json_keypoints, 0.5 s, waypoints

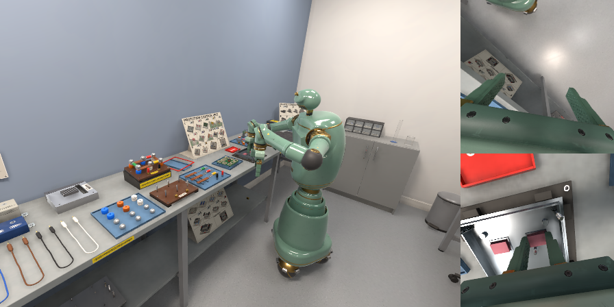R 458 -207 28, 1 -1 -100, -54 -84 0, 29. L 433 331 123, 1 0 -100, -1 100 0, 110. Base. Camera 535 1407 627, 4 -93 -37, -100 -7 7
{"right": {"points": [456.6, -206.7, 147.9, 471.3, -186.9, 27.9, 444.9, -227.8, 27.8]}, "left": {"points": [432.3, 330.9, 242.9, 432.6, 395.7, 122.8, 433.3, 265.7, 123.0]}, "base": [0.0, 0.0, 0.000]}

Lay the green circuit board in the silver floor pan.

{"right": {"points": [455.8, -207.4, 149.6, 474.8, -181.5, 29.7, 440.2, -235.0, 29.6]}, "left": {"points": [432.2, 330.7, 243.1, 432.5, 395.6, 123.0, 433.2, 265.6, 123.2]}, "base": [-0.1, -0.1, 0.000]}
